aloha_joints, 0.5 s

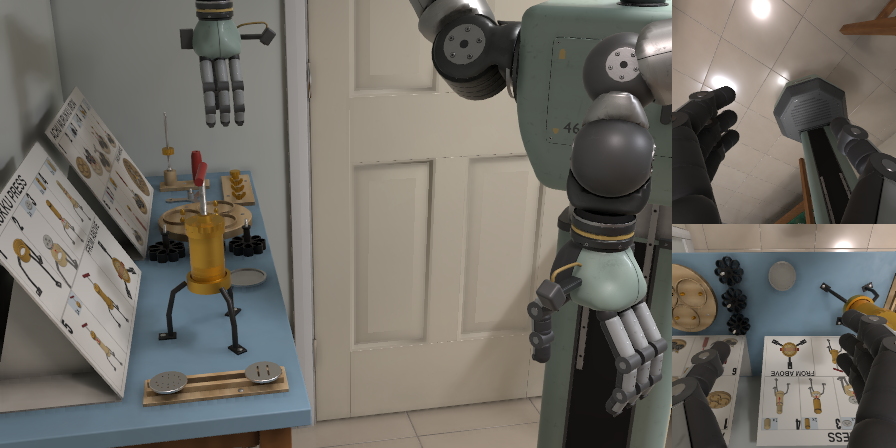R joints 30 142 -41 108 -75 41 39, 217 -625 323, 1 0 -100, 73 68 1, 104, tips 0 -61 145, 23 60 147, 0 60 146, -23 60 147. L joints 117 17 -113 101 -70 22 -120, 511 54 175, 0 0 -100, -38 -92 0, 88, tips 0 54 145, 23 -52 147, 0 -52 147, -23 -52 147. Torso joints 718. Base. Camera 1260 175 620, -81 -45 -36, -48 88 -1
[2.040, 0.291, -1.977, 1.759, -1.221, 0.388, -2.087, 0.70, 0.000, 0.054, 0.145, 0.023, -0.052, 0.147, 0.000, -0.052, 0.147, -0.023, -0.052, 0.147, 0.527, 2.474, -0.721, 1.893, -1.305, 0.714, 0.687, 0.82, 0.000, -0.061, 0.145, 0.023, 0.060, 0.147, 0.000, 0.060, 0.146, -0.023, 0.060, 0.147, 0.718, 0.000, 0.000, 0.000]

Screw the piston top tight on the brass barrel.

done
